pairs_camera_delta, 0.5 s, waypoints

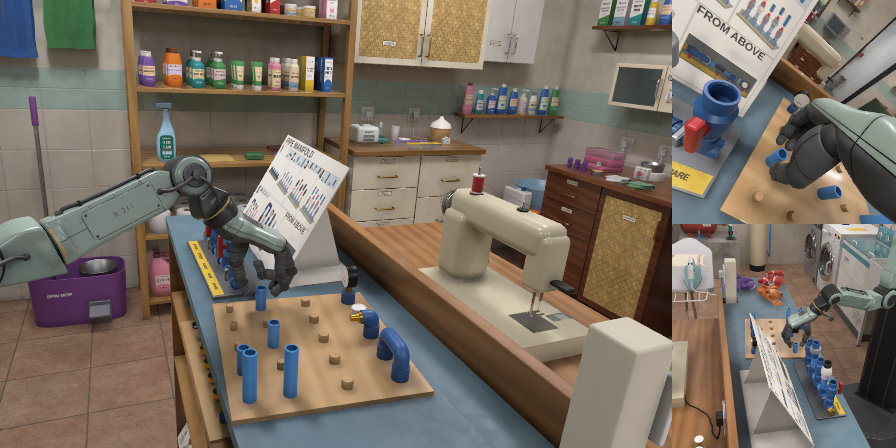R -145 121 1003, -2 94 33, 96 -8 28, 33, tips 20 30 148, 30 81 150, 8 82 150, -13 48 79. Camera 500, 6 -95 -32

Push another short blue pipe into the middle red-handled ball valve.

position x=+0 y=+6 z=+2 rotation rx=+0.3 ry=-0.6 rz=-0.3 grip=-16 thumb thumb_x=-1 thumb_y=+7 thumb_z=+0 index index_x=+0 index_y=-12 index_z=+0 middle middle_x=+0 middle_y=-10 middle_z=+0 ring ring_x=+0 ring_y=+0 ring_z=-1
